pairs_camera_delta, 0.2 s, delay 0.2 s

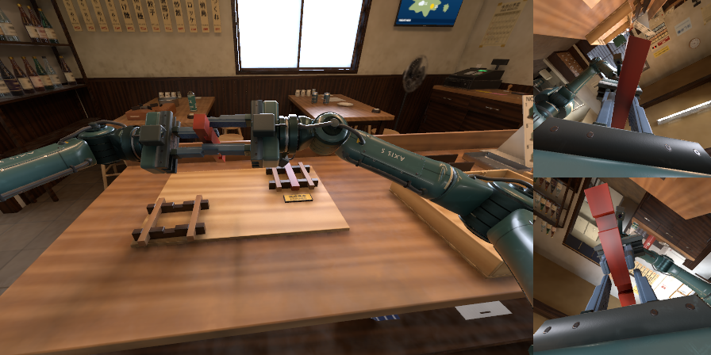R -100 -76 371, -100 1 -1, 1 97 -25, 40. L -105 -69 398, 100 -3 0, -3 -97 23, 25. Base. Head -13 31. Camera 414, 0 -86 -52

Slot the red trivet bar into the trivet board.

R: position x=+4 y=+0 z=+0 rotation rx=-0.1 ry=+0.0 rz=+0.1 grip=+1 | L: position x=-21 y=+7 z=+6 rotation rx=+1.0 ry=-1.2 rz=+3.9 grip=-25 | base forward=+0 left=+0 turn_left=+0.0 | head pan=+0.1 tilt=+0.0
